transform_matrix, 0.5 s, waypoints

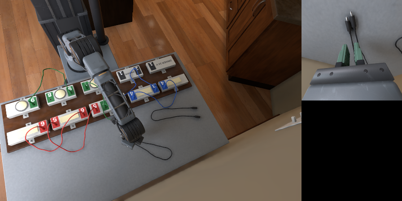R 628 99 55, -1 0 -100, -63 78 0, 16. Base. Camera 774 31 867, -33 26 -91, 41 91 11
matrix: -0.777 -0.630 -0.007 0.628 -0.630 0.777 0.000 0.099 0.005 0.004 -1.000 0.055; gripper: 0.016
base: 0.000 0.000 0.000

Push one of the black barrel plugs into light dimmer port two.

matrix: -0.778 -0.628 -0.006 0.635 -0.628 0.778 0.000 0.105 0.005 0.003 -1.000 0.037; gripper: 0.014
